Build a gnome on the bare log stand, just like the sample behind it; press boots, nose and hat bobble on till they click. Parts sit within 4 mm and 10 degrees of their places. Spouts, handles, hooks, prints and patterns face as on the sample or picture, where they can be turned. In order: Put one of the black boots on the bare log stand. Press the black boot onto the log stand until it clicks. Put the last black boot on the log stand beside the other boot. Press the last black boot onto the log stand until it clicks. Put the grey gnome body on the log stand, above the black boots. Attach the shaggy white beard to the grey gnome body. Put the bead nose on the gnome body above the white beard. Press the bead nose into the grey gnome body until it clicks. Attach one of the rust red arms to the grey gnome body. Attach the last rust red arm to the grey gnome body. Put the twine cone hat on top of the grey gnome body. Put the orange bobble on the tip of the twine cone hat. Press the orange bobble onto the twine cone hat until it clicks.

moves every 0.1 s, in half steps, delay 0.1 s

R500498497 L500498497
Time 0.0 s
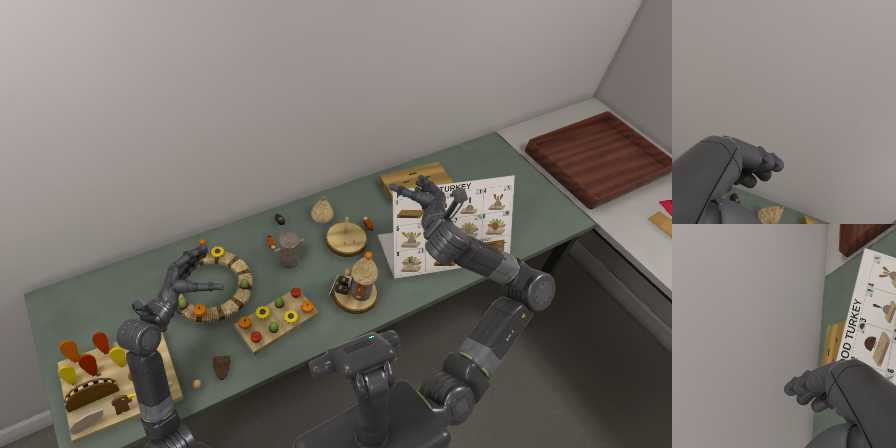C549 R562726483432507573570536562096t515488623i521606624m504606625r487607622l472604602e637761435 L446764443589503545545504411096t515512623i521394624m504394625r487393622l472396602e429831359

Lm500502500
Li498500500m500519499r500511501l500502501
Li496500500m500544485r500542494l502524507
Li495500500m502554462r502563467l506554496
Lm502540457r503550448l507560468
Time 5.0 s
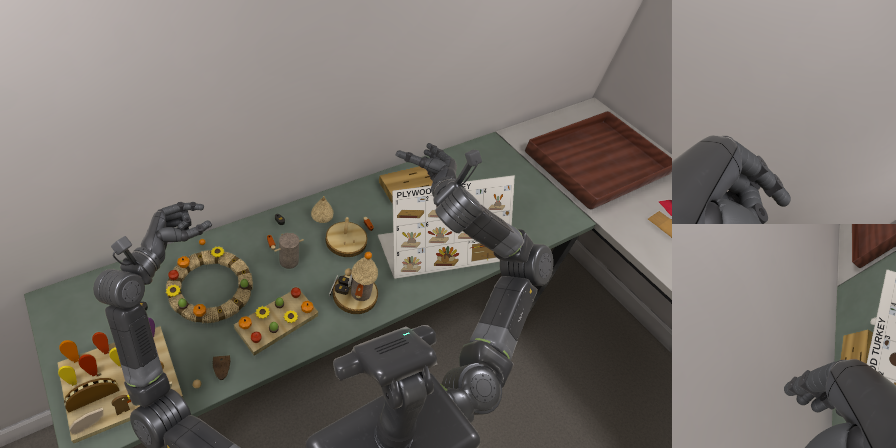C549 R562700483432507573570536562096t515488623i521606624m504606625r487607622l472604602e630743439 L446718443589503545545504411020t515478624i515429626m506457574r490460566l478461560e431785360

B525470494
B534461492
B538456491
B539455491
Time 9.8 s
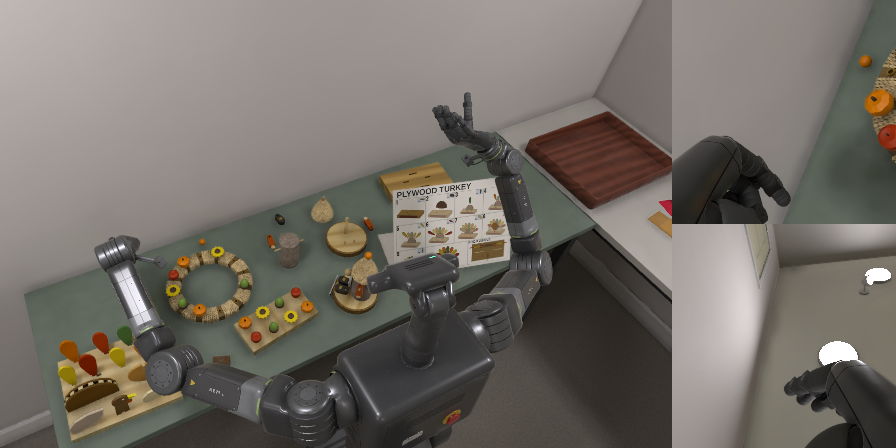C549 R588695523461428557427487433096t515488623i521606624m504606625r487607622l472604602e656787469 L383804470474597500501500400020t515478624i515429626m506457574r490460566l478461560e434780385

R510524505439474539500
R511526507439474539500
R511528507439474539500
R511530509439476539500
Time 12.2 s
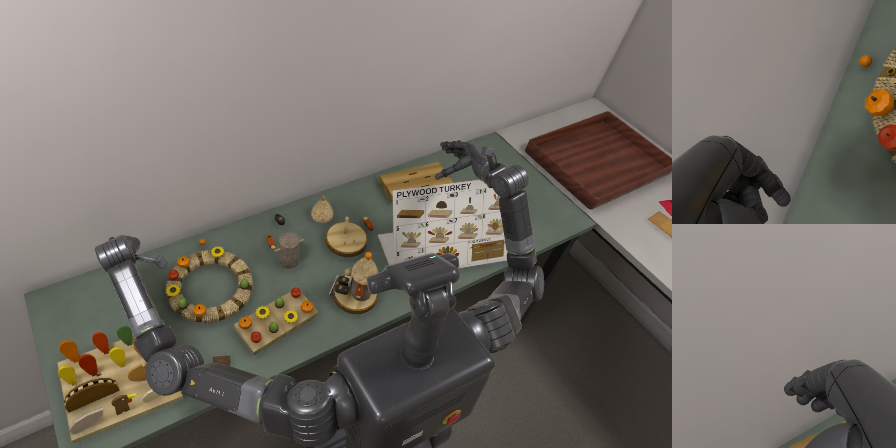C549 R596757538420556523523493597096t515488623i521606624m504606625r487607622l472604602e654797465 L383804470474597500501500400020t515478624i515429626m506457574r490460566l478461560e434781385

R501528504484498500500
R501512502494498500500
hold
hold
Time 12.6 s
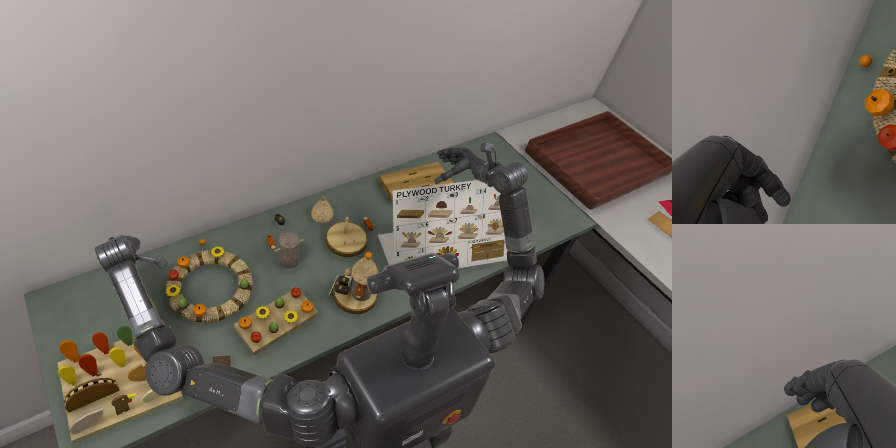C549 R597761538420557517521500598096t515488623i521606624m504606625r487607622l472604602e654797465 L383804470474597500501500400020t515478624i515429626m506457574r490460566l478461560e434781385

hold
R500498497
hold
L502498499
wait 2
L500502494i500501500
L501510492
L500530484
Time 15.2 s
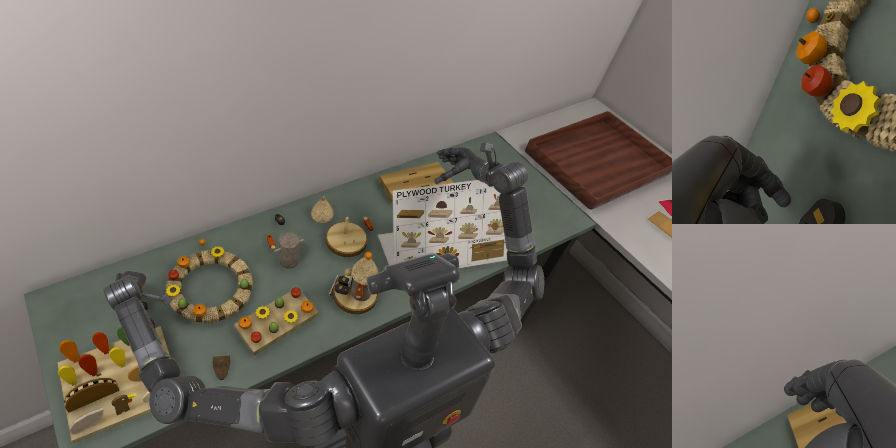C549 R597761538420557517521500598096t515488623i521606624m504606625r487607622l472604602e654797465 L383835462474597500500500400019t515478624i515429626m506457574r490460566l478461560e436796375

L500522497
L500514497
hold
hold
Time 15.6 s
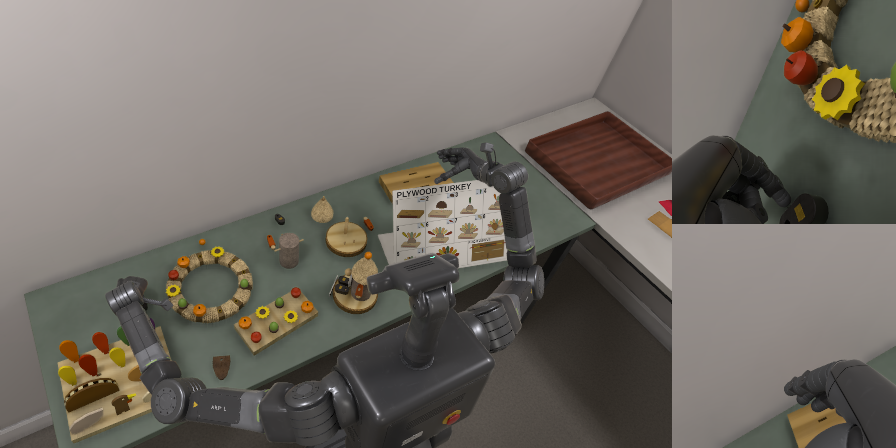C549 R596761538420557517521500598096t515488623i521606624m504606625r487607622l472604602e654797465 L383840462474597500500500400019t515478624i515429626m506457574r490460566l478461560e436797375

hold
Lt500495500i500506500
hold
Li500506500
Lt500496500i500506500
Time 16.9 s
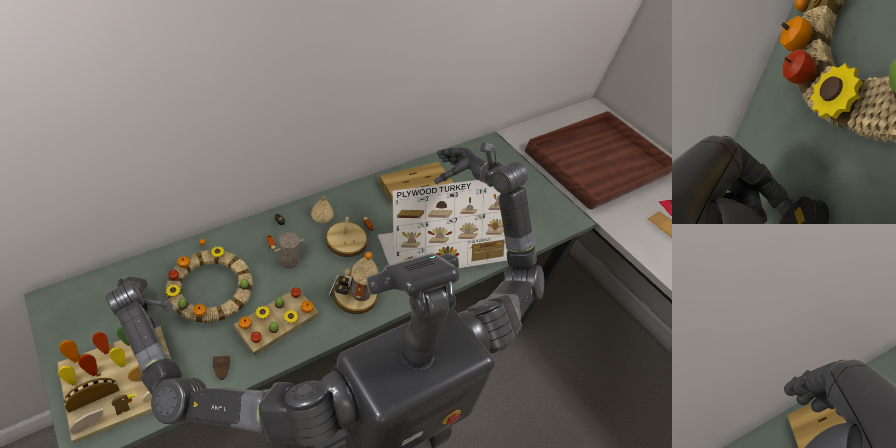C549 R596761538420557517521500598096t515488623i521606624m504606625r487607622l472604602e654797465 L383840462474597500500500400006t515470624i516441626m506457572r490460564l479461557e436797375

Lm500500497r500500497l500500498
Lt502480494m500500497r500500497l500500498
hold
L502496499m500500497r500499497l500499498
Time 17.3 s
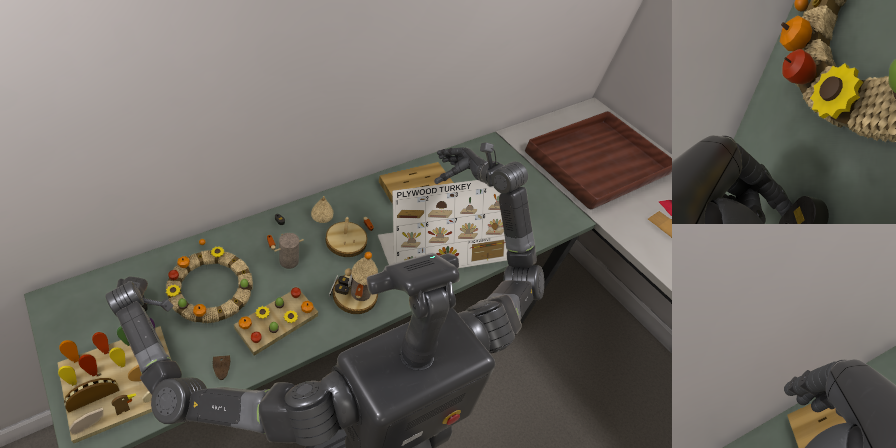C549 R596761538420557517521500598096t515488623i521606624m504606625r487607622l472604602e654797465 L383840462474597500500500400006t515470624i516441625m506456568r490460560l479461555e436797375

L502486499
L500472497m500500497l500499498
L500448497
L500428497m500499498r499499499l500499499
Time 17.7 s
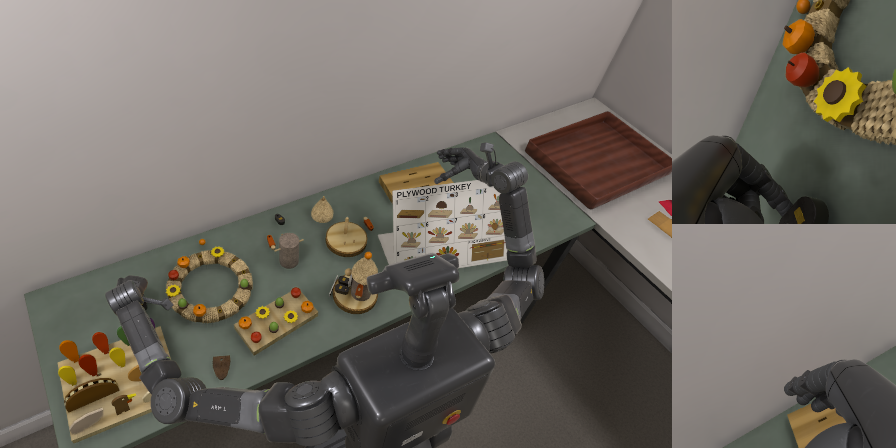C549 R596761538420557517521500598096t515488623i521606624m504606625r487607622l472604602e654797465 L383837462474597500500500400006t515470624i516441625m506456565r490459557l479459552e435795375

L502406499
L502394499
L502394499m500500499r500498499
L500408497
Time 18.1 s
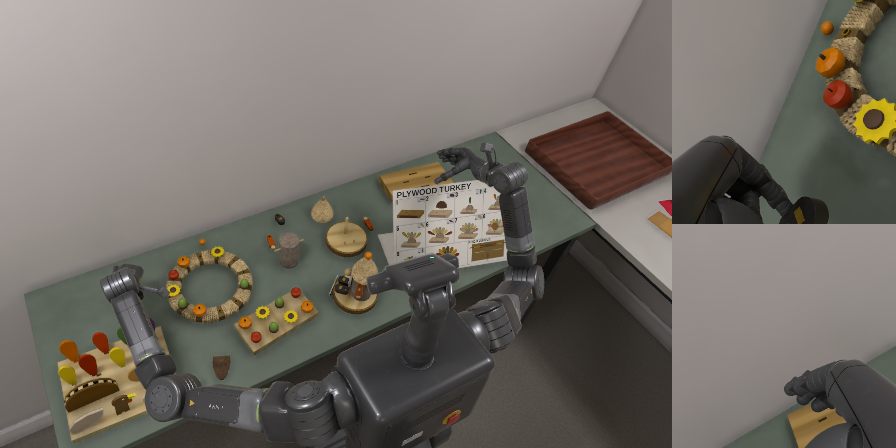C549 R596761538420557517521500598096t515488623i521606624m504606625r487607622l472604602e654797465 L383822462474597500500500400007t515470624i516441625m506455563r490459557l478459551e433790375

L500434497
L500458497
L500478497
hold
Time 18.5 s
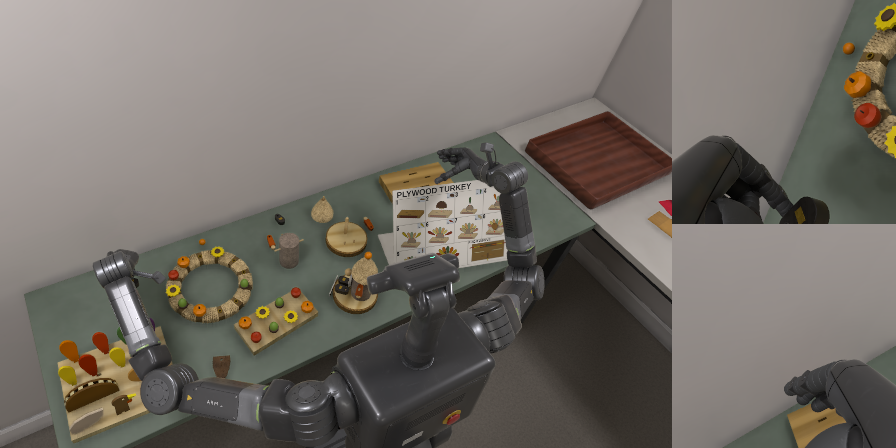C549 R597761538420557517521500598096t515488623i521606624m504606625r487607622l472604602e654797465 L383809462474597500500500400007t515470624i516441625m506455563r490457556l478459551e432785377

hold
hold
hold
B500499500
B499492500
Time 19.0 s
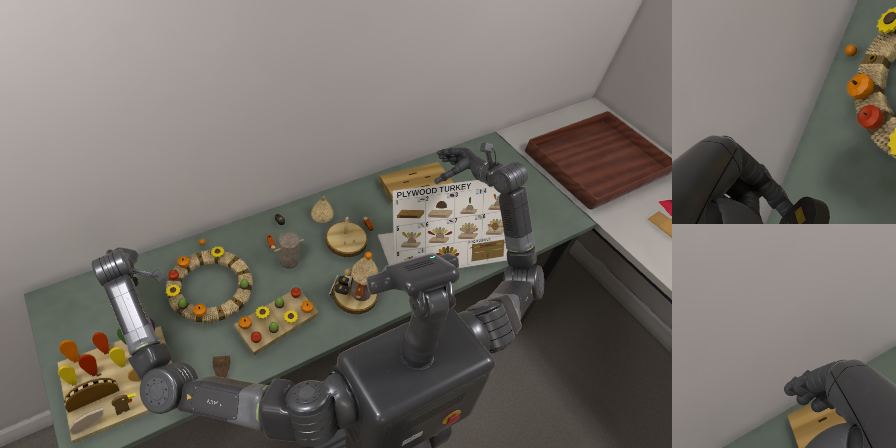C549 R596761538420557517521500598096t515488623i521606624m504606625r487607622l472604602e654797465 L383807462474597500500500400007t515470624i516441625m506455563r490457556l478459551e432784377

L502498499 B498480501
B497466502
B496454502
L511492504500500503500 B495446502
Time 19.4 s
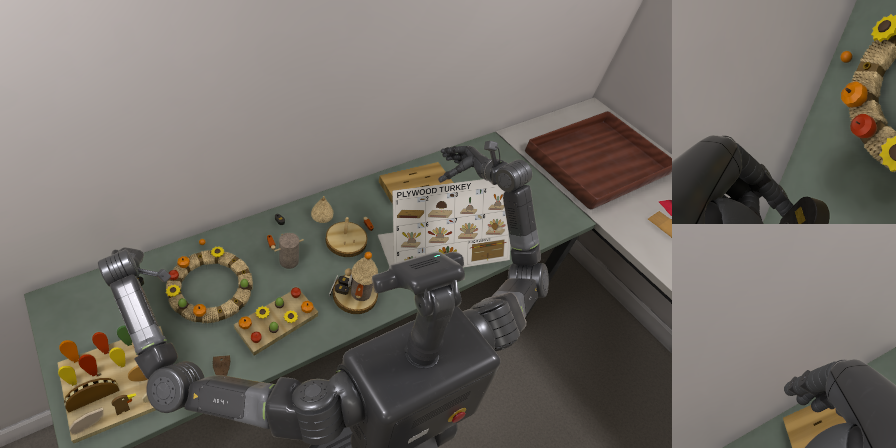C549 R601760540420558517521500598096t515488623i521606624m504606625r487607622l472604602e660797468 L388808464475597500501500400007t515470624i516441625m506455563r490457556l478459551e439784379

L506496500 B494441503
B494440503
B495442503
B496448502
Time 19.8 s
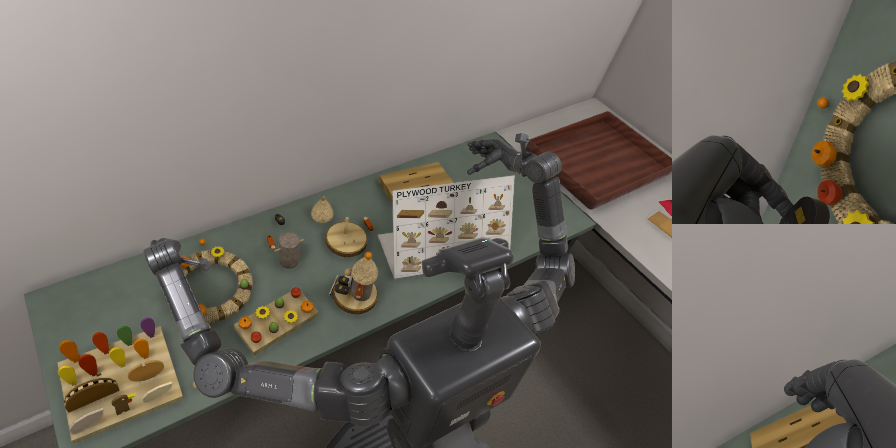C549 R624761551420557516520500598096t515488623i521606624m504606625r487607622l472604602e682797478 L411807473474596500501500400007t515470624i516441625m506455563r490457556l478459551e461785387

B496456502
B497467502
B498481501
hold
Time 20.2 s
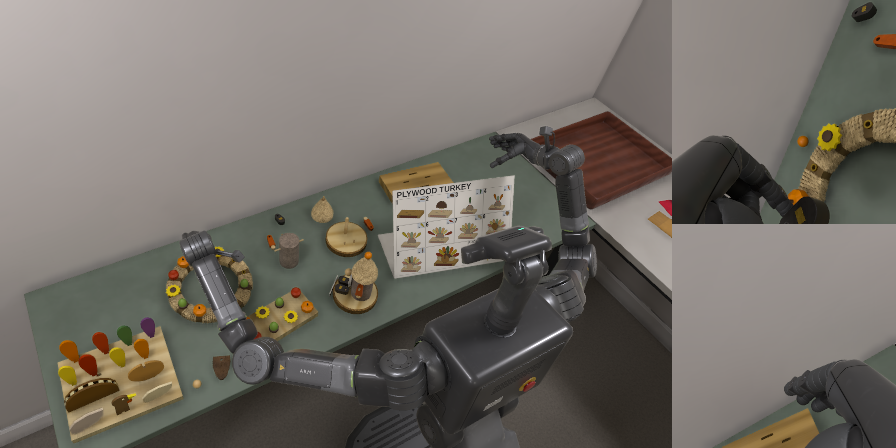C549 R642761559419557516519500598096t515488623i521606624m504606625r487607622l472604602e700797487 L430807480473596499502500400007t515470624i516441625m506455563r490457556l478459551e480785395

hold
hold
hold
hold
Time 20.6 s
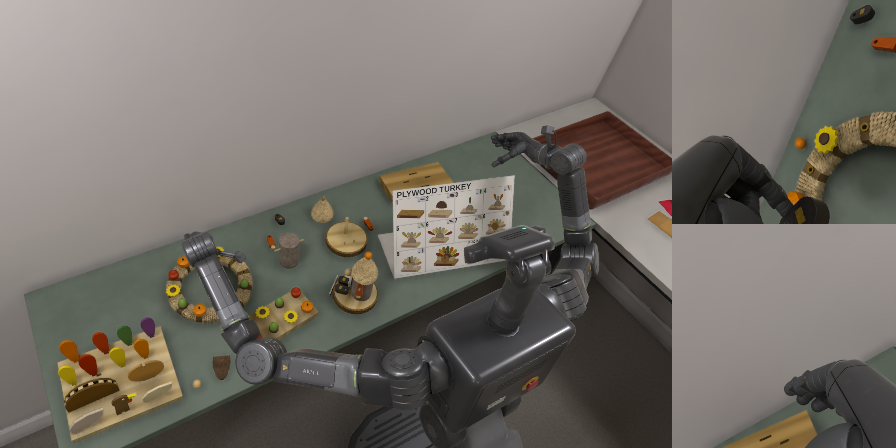C549 R641760558420558516519500598096t515488623i521606624m504606625r487607622l472604602e700797487 L428808479474597500502500400007t515470624i516441625m506455563r490457556l478459551e480785395

hold
hold
hold
hold
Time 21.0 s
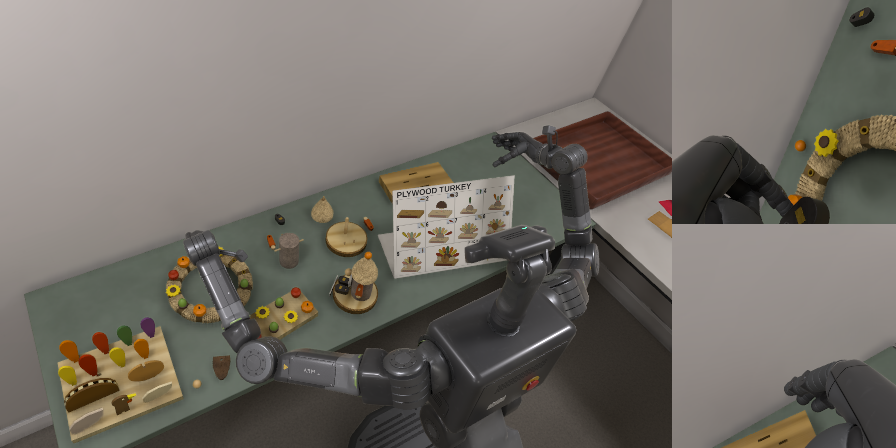C549 R642761559420557516519500598096t515488623i521606624m504606625r487607622l472604602e700797487 L430807480474596499502500400007t515470624i516441625m506455563r490457556l478459551e480785395

L503490500500504500500
L510482502499508498500
L526474509497516497500
L544472518496524495500t503479493i503519493
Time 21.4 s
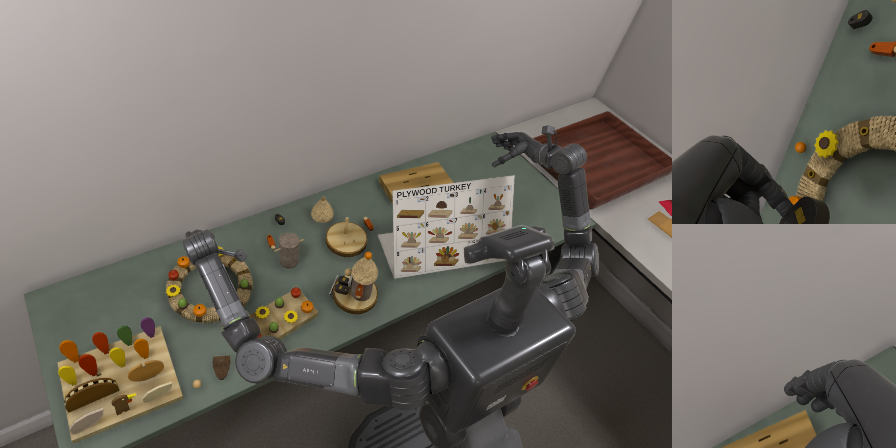C549 R642761559420557516519500598096t515488623i521606624m504606625r487607622l472604602e700797487 L430806480474597500500500400007t515470624i516441625m506455563r490457556l478459551e480784395

L570472530496530495500
L591478539496534495500
L606484544496536495500
L610488546496536495500
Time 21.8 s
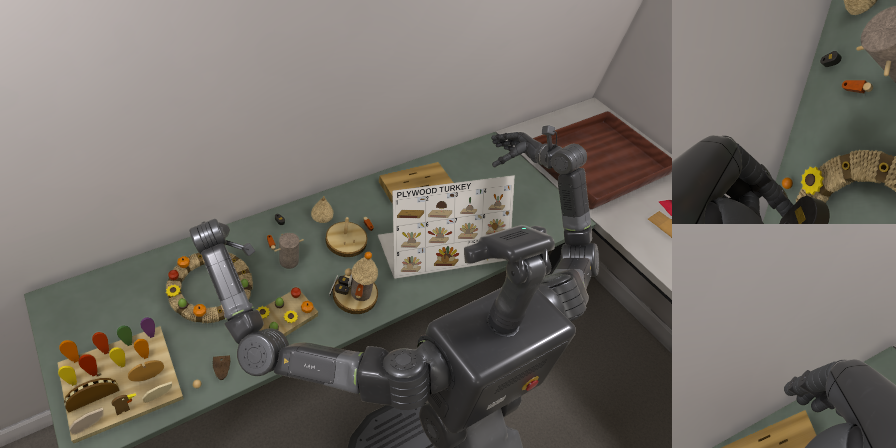C549 R642761559420557516519500598096t515488623i521606624m504606625r487607622l472604602e700797487 L442802485477597502482497402007t515470624i516441626m506455563r490457556l478459551e481783399

L611492547496536495500
L612496549499536496500
L611500547499534496500
L614502547499534496500
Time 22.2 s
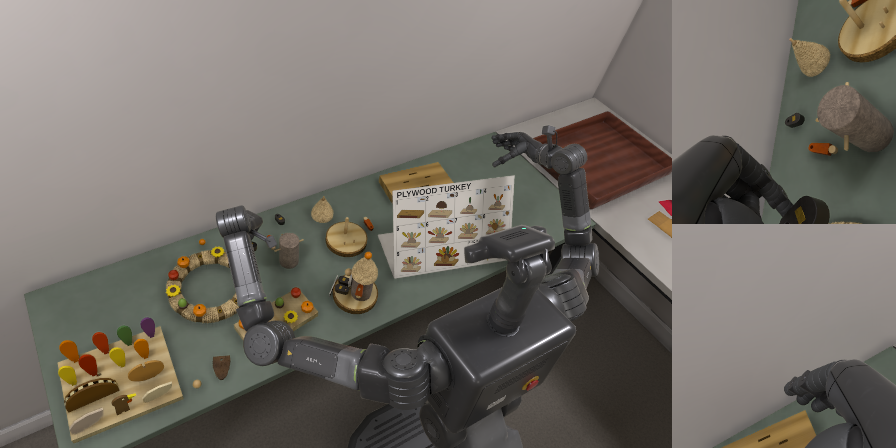C549 R642761559420557516519500598096t515488623i521606624m504606625r487607622l472604602e700797487 L463801494480598505459496409007t515470624i516441626m506455563r490457556l478459551e484784406

L612502549499534496500
L612504549500534497500
L611506547500534497500
L610508546502534496500
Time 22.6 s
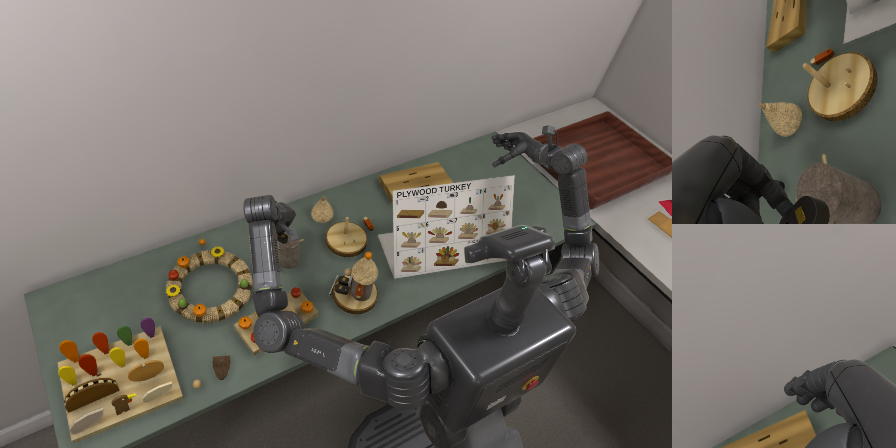C549 R642761559420557516519500598096t515488623i521606624m504606625r487607622l472604602e700797487 L485802504483598508439496421007t515470624i516441626m506455563r490457556l478459551e489786415

L610510546502534496500e536502551
L611514547502534496500
L608518547503536497500
L607520546505538496500
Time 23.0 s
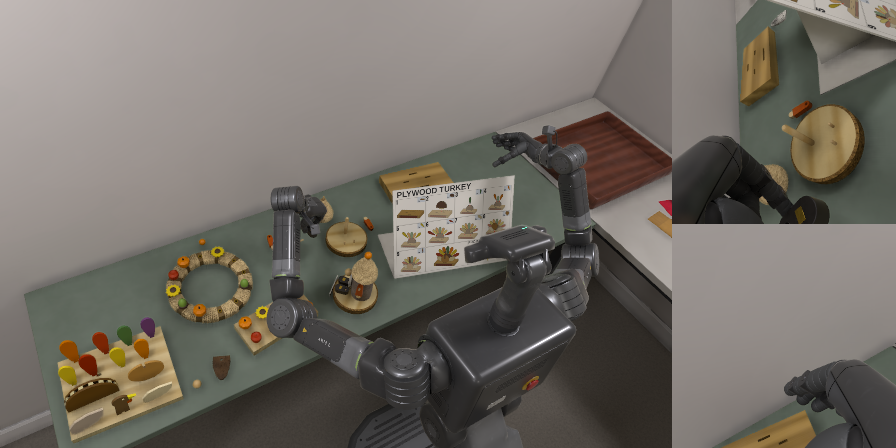C549 R642761559420557516519500598096t515488623i521606624m504606625r487607622l472604602e701797487 L510804514488599512421498439007t515470624i516441626m506455563r490457556l478459551e499787428

L602528542505538496500
L591534539505536496500
L571540528503532497500
L551544520503528497500
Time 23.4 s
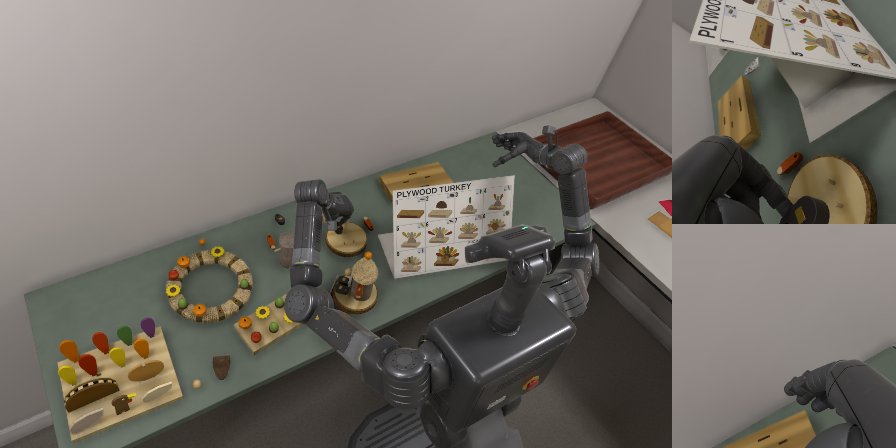C549 R642761559420557516519500598096t515488623i521606624m504606625r487607622l472604602e701797487 L529810523494598517408501460007t515470624i516441626m506455563r490457556l478459551e509788437

L526538509503520497500
L510528502503512497500
L502512499
hold
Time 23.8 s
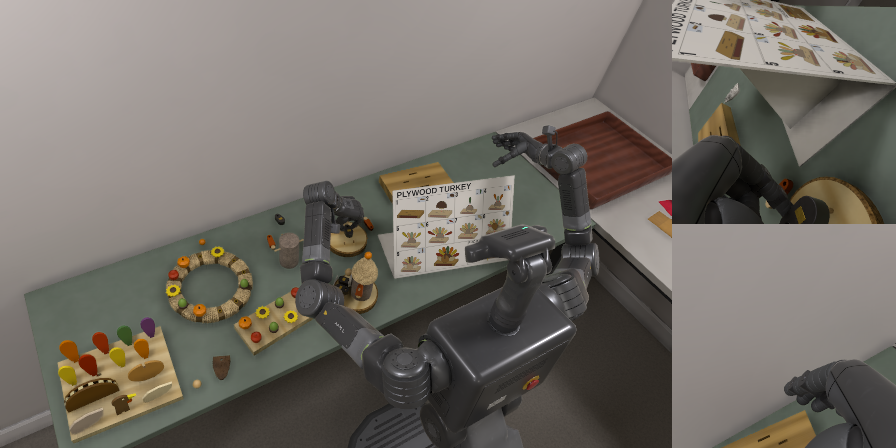C549 R642761559420557516519500598096t515488623i521606624m504606625r487607622l472604602e700797487 L535817525498598519404503472007t515470624i516441626m506455563r490457556l478459551e512790438

hold
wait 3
L496498495
hold
hold
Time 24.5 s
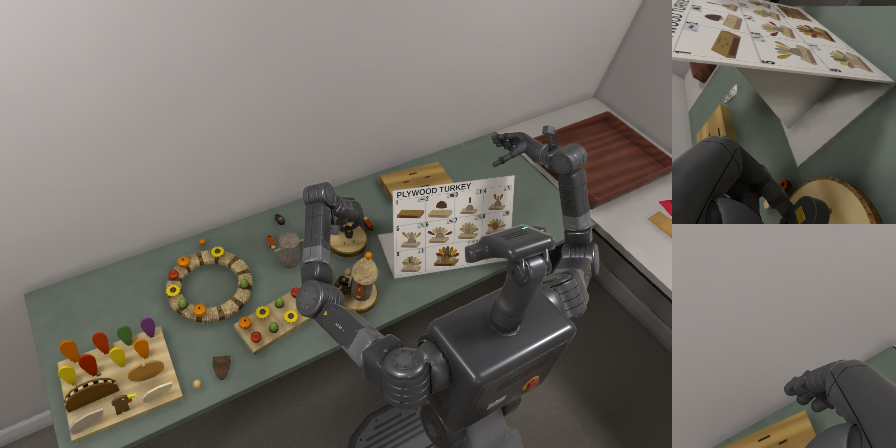C549 R642761559420557516519500598096t515488623i521606624m504606625r487607622l472604602e701797487 L534818525498598519404503472007t515470624i516441626m506455563r490457556l478459551e512790438

L500498497500502500500
hold
hold
L499516498
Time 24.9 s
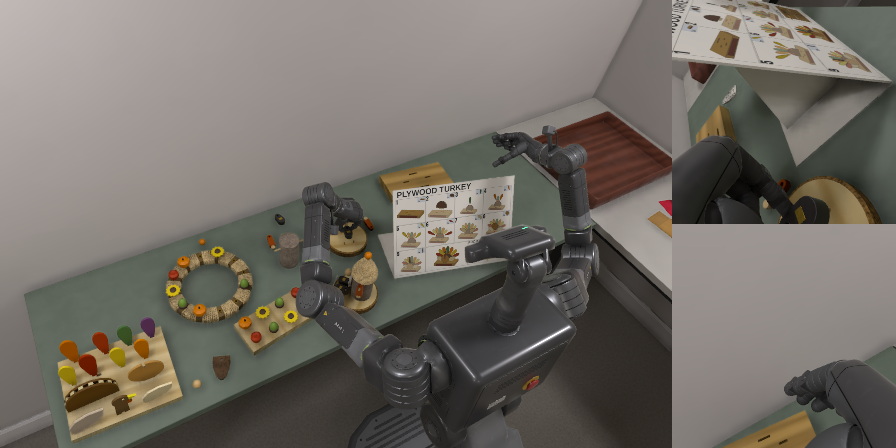C549 R642761559420557516519500598096t515488623i521606624m504606625r487607622l472604602e701797487 L534818525498598519404503473007t515470624i516441626m506455563r490457556l478459551e512790439

L497534497
L496550498498500501500
L496548498
L499532498
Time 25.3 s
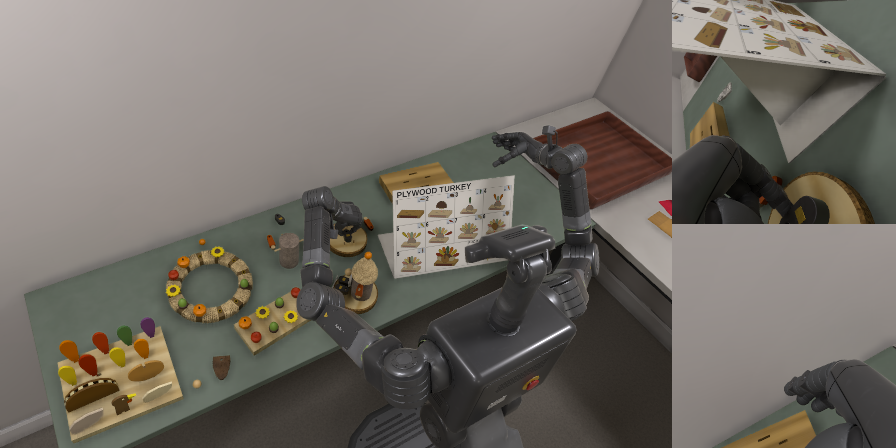C549 R642761559420557516519500598096t515488623i521606624m504606625r487607622l472604602e701797487 L534824525497598518404503473007t515470624i516441626m506455563r490457556l478459551e513792438

L500514497
hold
hold
L500500497
L499504498502502499500
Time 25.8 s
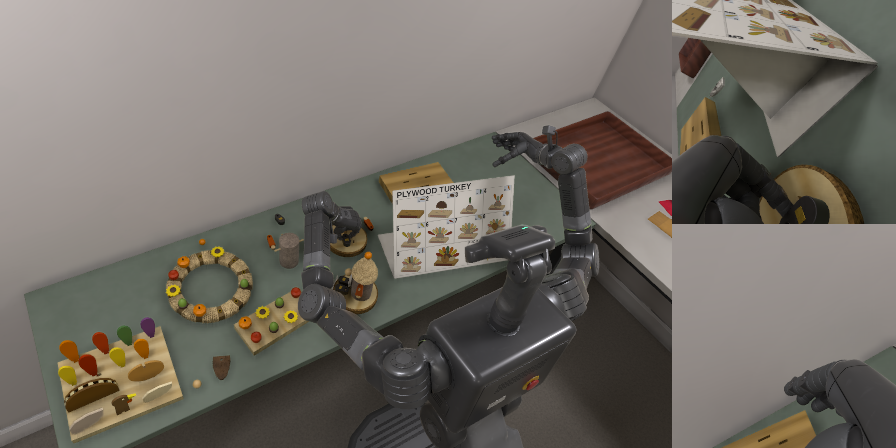C549 R642761559420557516519500598096t515488623i521606624m504606625r487607622l472604602e701797487 L534828525497598518404502473007t515470624i516441626m506455563r490457556l478459551e514794438

L499508498
L499510498500502497500
L500512497500502497500
L500512497
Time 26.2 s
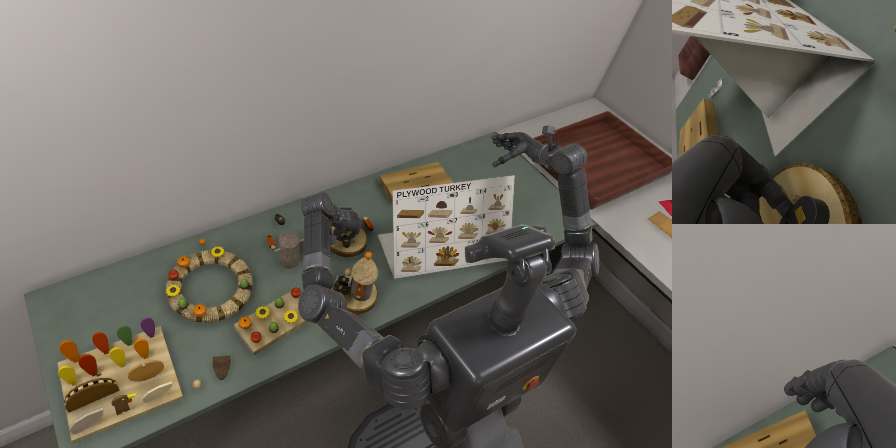C549 R642761559420557516519500598096t515488623i521606624m504606625r487607622l472604602e701797487 L534830525498598518404503474007t515470624i516441626m506455563r490457556l478459551e514794438

L500510497
L500508497
L500506497
hold
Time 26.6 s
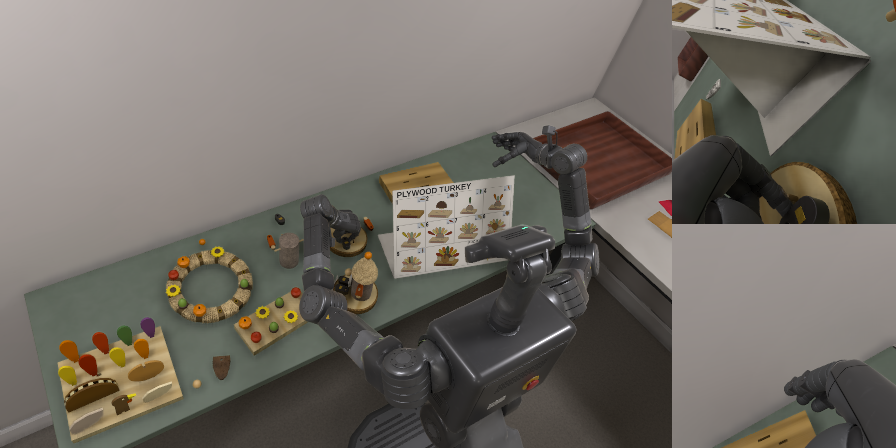C549 R642761559420557516519500598096t515488623i521606624m504606625r487607622l472604602e701797487 L534832525499598519403504474007t515470624i516441626m506455563r490457556l478459551e515795438

hold
hold
L499502498
L499504498
L500506497
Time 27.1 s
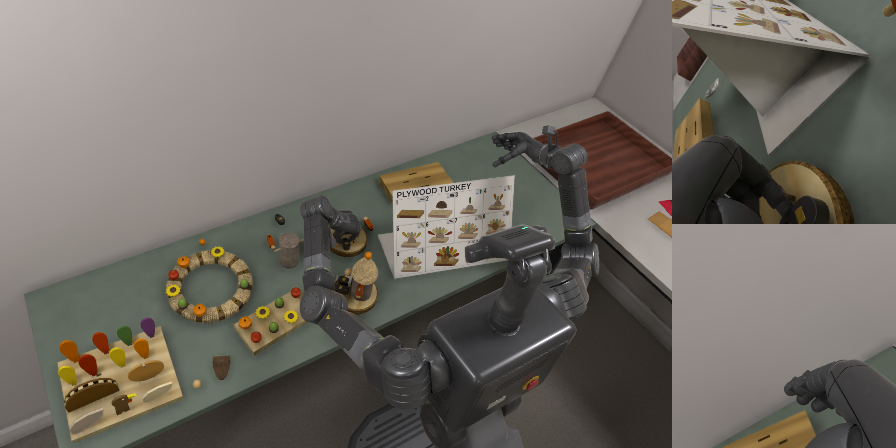C549 R642761559420557516519500598096t515488623i521606624m504606625r487607622l472604602e701797487 L534833525499598519403504474007t515470624i516441626m506455563r490457556l478459551e515795438

L500506497t501484495i502515495
Lt501495499i501505499
Lt500501500i500499500
Lt500501500i500499500
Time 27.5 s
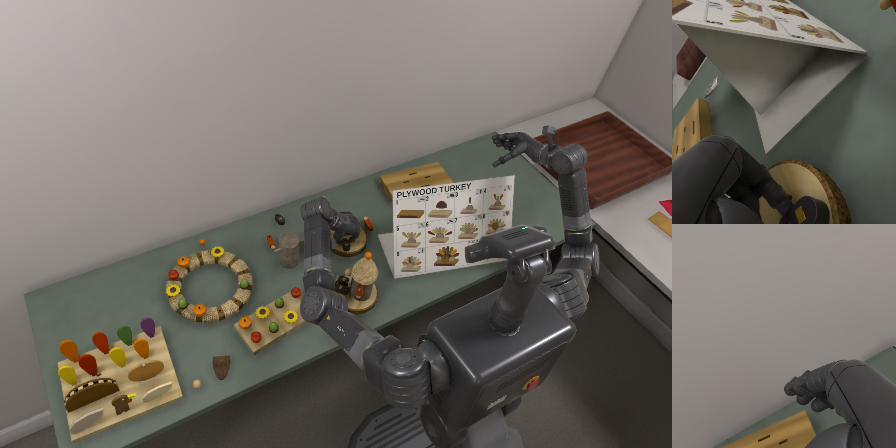C549 R642761559420557516519500598096t515488623i521606624m504606625r487607622l472604602e701797487 L534834525499598519403504474009t515471624i515439626m506455563r490457556l478459551e515796438

Lt500502500i500498500
Lt500502500
Lt500504500i499494500m500500502r500501501l500501501
Lt500503500i499495499r500500503l500501504
Lt501500500m500501507r500501504l500501503
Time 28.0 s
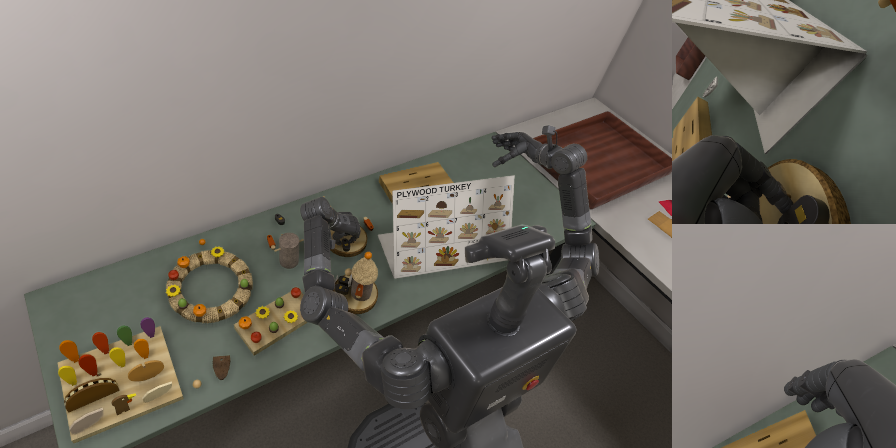C549 R642761559420557516519500598096t515488623i521606624m504606625r487607622l472604602e700797487 L534834525499598519403504474015t515475624i515434626m506455564r490458557l478459553e515796438

Lt500498500i500499500m500501504r500503504l501501507
Lm500502505r500502505l501501506
Lm500501504r500501505l501501506
hold
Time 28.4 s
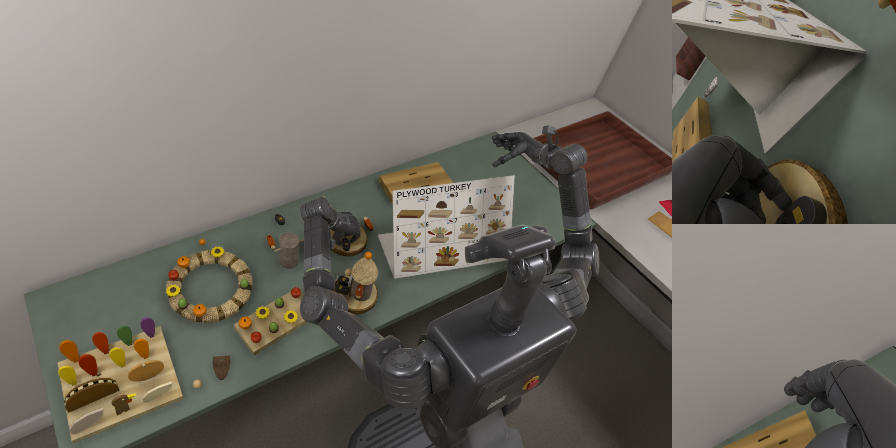C549 R642761559420557516519500598096t515488623i521606624m504606625r487607622l472604602e700797487 L534834525499598519403504474013t515473624i515432626m507457570r490460563l479461559e515796438

Lm500500502r500500502
Lm500499502
Ll500500499
L499494496
L499490496m500499501
L499484496t500495500i500507500l500500499
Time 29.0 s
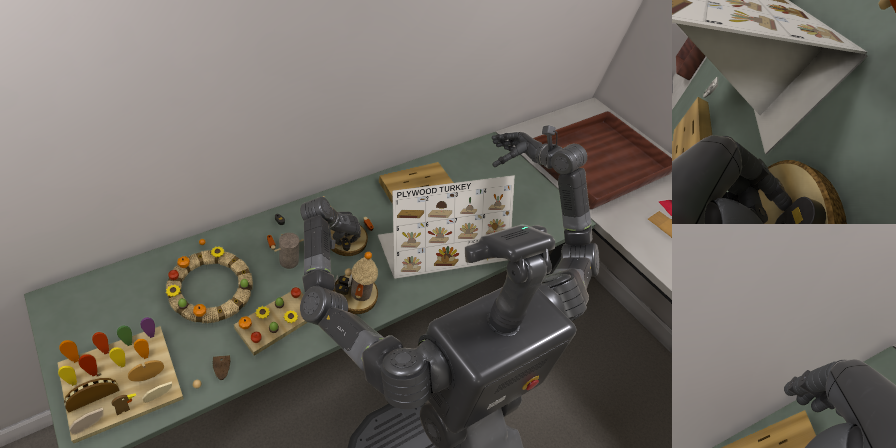C549 R642761559420557516519500598096t515488623i521606624m504606625r487607622l472604602e701797487 L534834525499598519403504474013t515473624i515433626m507457573r490460566l479461560e515796437

L500478497
L500474497498500501500t500495500i501507500
L500476497t500494498i501509497
L500480497500500503500t502478492i504523491m500500498r500499498l501499498
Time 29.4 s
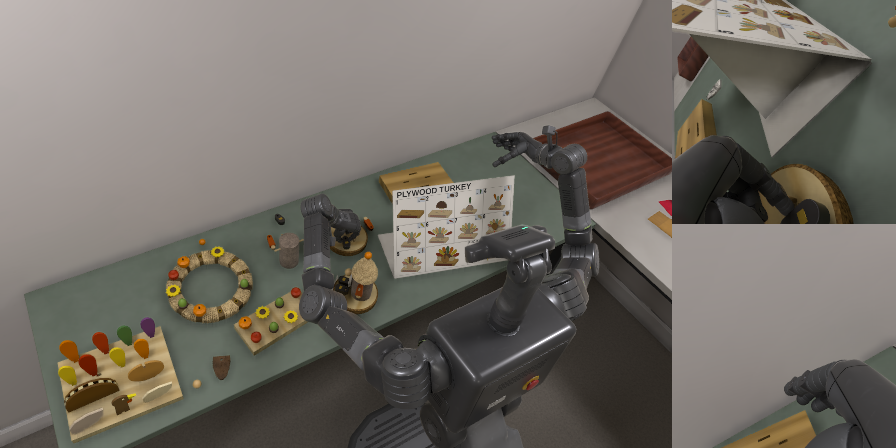C549 R642761559420557516519500598096t515488623i521606624m504606625r487607622l472604602e701797487 L534830525498598518403503474008t515470625i515438626m507456574r490460566l478461560e514794438

L499488498500500503500t504465484i507534482m500500497r500500497l501500497
L500494500498500504500t505461480i508536479m500500497r500500497l501500497
L500500500t505461481i508537479m500500497r500500497l501500497
L502504499m500500497r500500497
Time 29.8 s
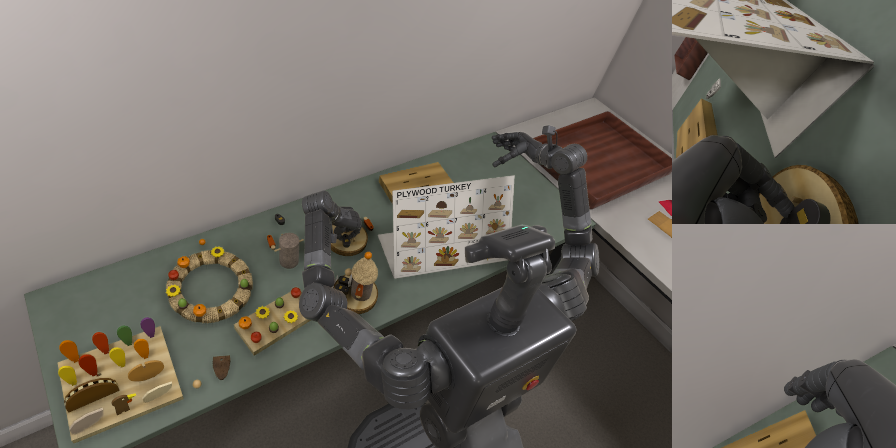C549 R642761559420557516519500598096t515488623i521606624m504606625r487607622l472604602e701797487 L534829525497598517403501474005t515468624i515439625m507456571r490460563l479461557e514793438

L499508498498498501500m500500497r500500497l500500498
L500512497m500500497r500500497l500500498
L500512497
L500512497m500500497r500499498l500499498
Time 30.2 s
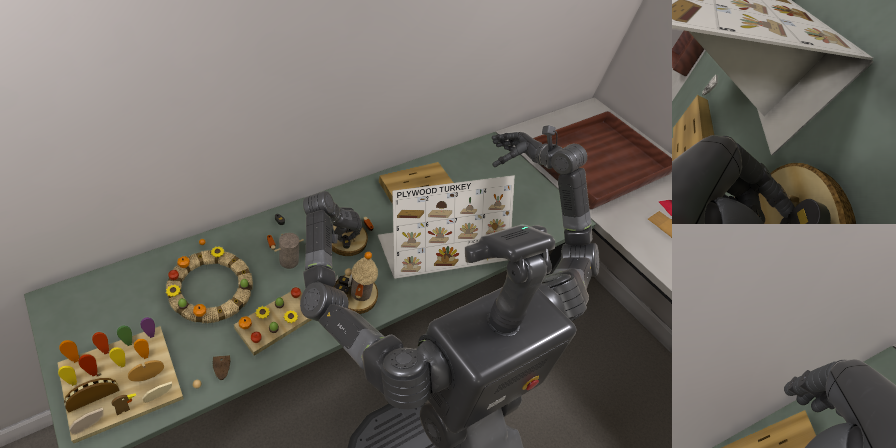C549 R642761559420557516519500598096t515488623i521606624m504606625r487607622l472604602e701797487 L534831525496599516404500474006t515468624i516440625m507456567r490460559l479461554e515794439

L499512498
L499510498m500500497r500499498l500499498
L500510497
L500510497
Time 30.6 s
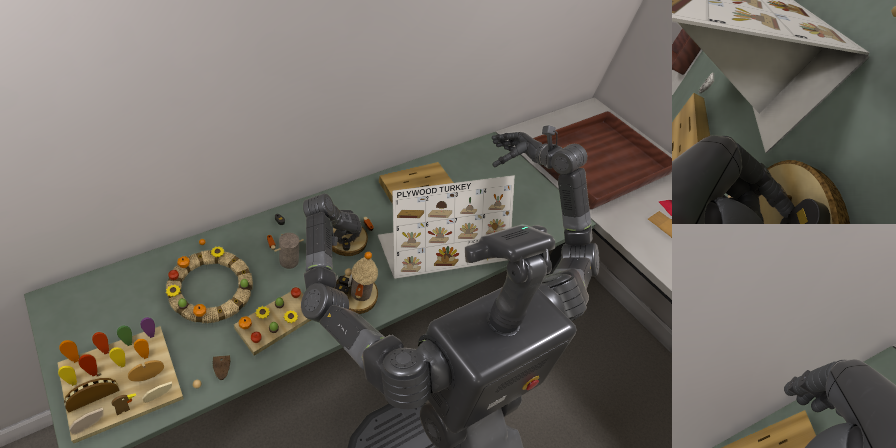C549 R642761559420557516519500598096t515488623i521606624m504606625r487607622l472604602e701797487 L534833525496599516404500474006t515468624i516440625m507456564r491459557l479459552e516794439

L499514496m500499499r499498499l500499499
L499518496
L499522496
L499524496
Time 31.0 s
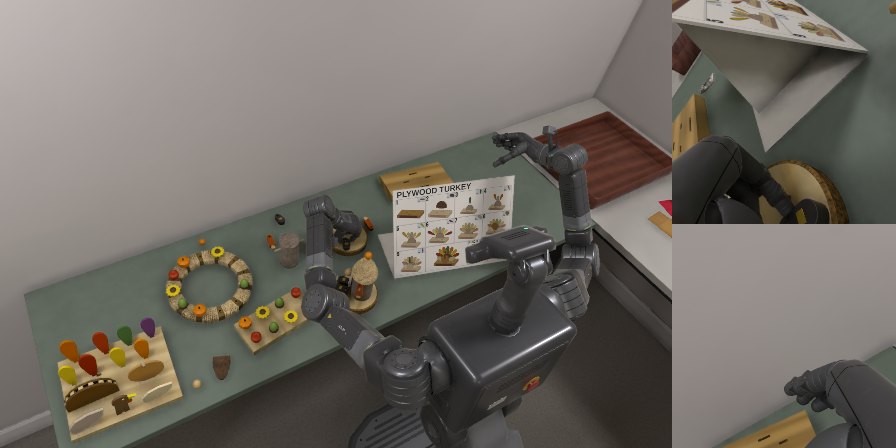C549 R642761559420557516519500598096t515488623i521606624m504606625r487607622l472604602e700797487 L534834525496598517404501474006t515469624i516440625m507455563r490457556l478458551e516795439

L499526496
L499528496
L499530496
hold
L497530497
hold
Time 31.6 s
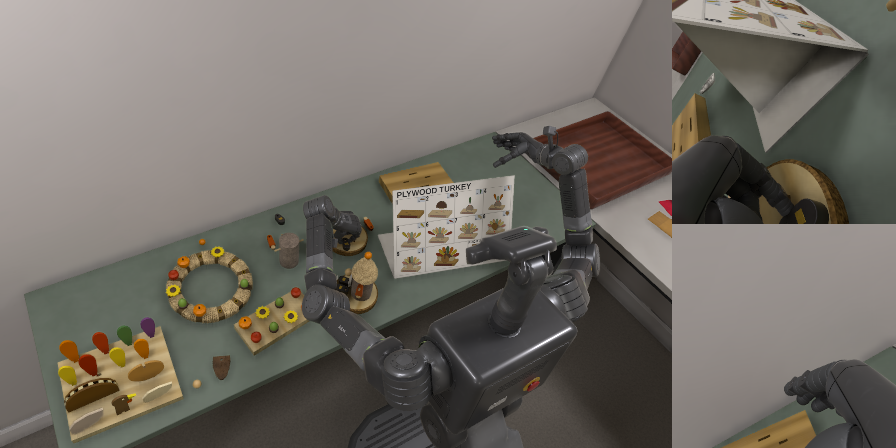C549 R642761558420557516519500598096t515488623i521606624m504606625r487607622l472604602e700797487 L534834525496598518404501473006t514469624i516440625m507455563r490457556l478458551e516795439

hold
L499532496
hold
L497534497
L497536497
L497538497
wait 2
L497534497
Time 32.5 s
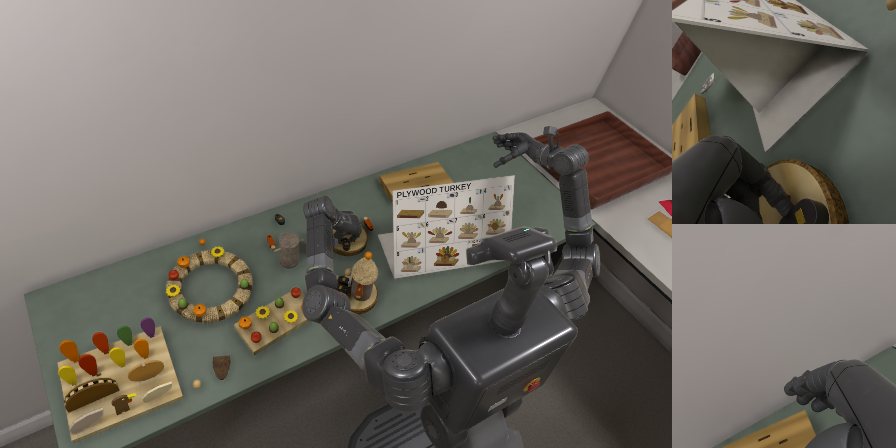C549 R643760558419557516519500598096t515488623i521606624m504606625r487607622l472604602e700797487 L534834525496598518404501473006t515469624i516440625m507455563r490457556l478458551e516795439

L497528497
L497518497
L497504497t504470487i506529486
L499484496t501489497i502511497
L499466496t500501500i500499500e490482501
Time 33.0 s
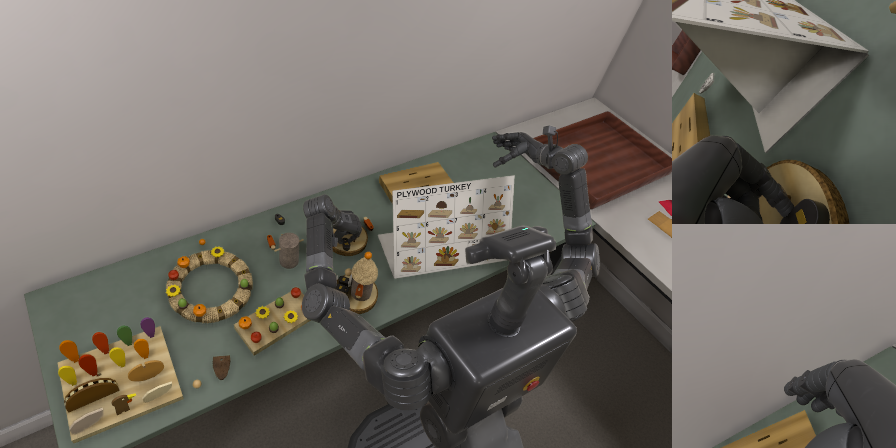C549 R642761559420557516519500598096t515488623i521606624m504606625r487607622l472604602e700797487 L534833525496598517404500474007t515469624i516440625m507455563r490457556l478458551e516795439

L499448496t500501500
L499444496t500501499i500499499
L500456494t500502499i500499499
L500470497t500506500i499493500m500502503r500501504l500501503
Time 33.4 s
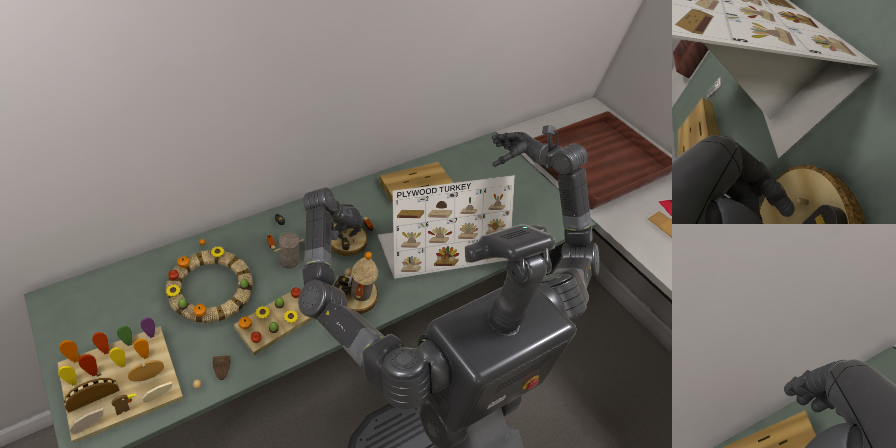C549 R642761559420557516519500598096t515488623i521606624m504606625r487607622l472604602e701797487 L534825525495599516404500474009t515471624i516438625m507455563r490457556l478458551e514791439

Lm500501503
L499494498m499501507r500502507l501502506
Lt500501500i500498500m499501507l500500503
Lm500502504r500499503l500500503
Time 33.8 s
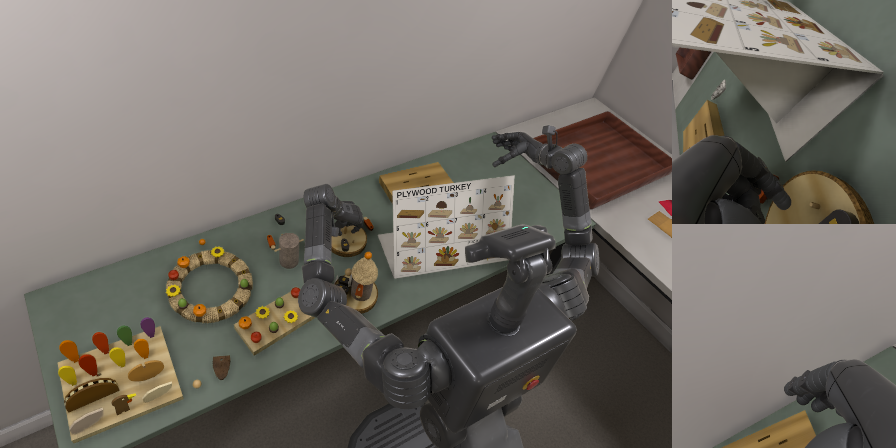C549 R642761559420557516519500598096t515488623i521606624m504606625r487607622l472604602e700797487 L534823525496599516404500474017t515476624i515431625m506457568r490459562l478460556e514790439

Lm500501503r500500502l500500502
Rm500499500 Lm500500502r500500502
Ri498500500m500485500r500492501l500499501 Lr500501502
Ri496500500m500453485r500462496l502480507 Ll501500501
Ri495500500m501445465r502438471l505448498 Lm500499501
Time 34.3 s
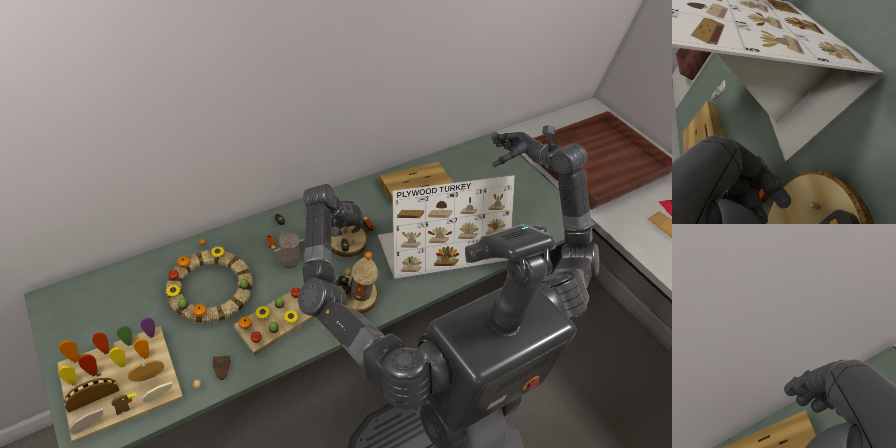C549 R642761559420557516519500598096t515488623i521606624m504602625r488605622l472604602e700797487 L534823525496599516404500474017t515476624i515430625m506458572r490459565l478460558e514790439

Rm502460454r502448450l507438471
Ri498500500m502484465r503475452l505460452 Lm500499501l500501501
Lm500499501
Rl500501483
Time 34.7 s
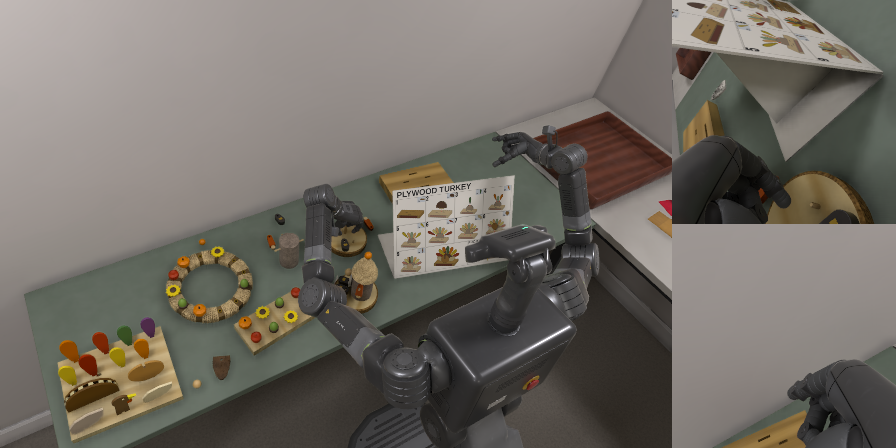C549 R642761559420557516519500598072t515488623i516604624m506545580r490540575l479538577e700797487 L534823525496599516404500474017t515476624i515430625m506457573r490460566l479460559e514790439

Rl500501497
Rr500500499l501500498 L500488497
L500470497
Rl500500499 L499452498
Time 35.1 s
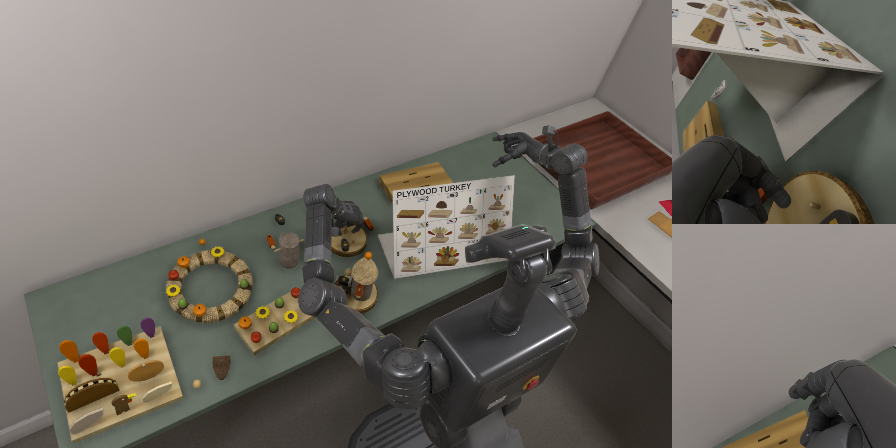C549 R642761559420557516519500598072t515488623i515606624m506544575r490540567l479539561e700797487 L534822525496599516404500474017t515476624i515430625m506456574r490460566l478461560e514790440

L499446498
L500456497
L500474497
hold
